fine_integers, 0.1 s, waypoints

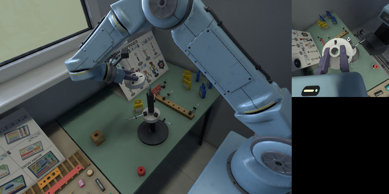R 534 28 354, -34 -78 -53, -91 41 -2, 25. Base. Camera 126 354 738, 54 -49 -69, -73 -68 -8
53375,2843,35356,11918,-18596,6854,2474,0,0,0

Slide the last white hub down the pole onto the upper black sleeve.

48699,645,37234,11203,-18921,6128,0,1,1,0
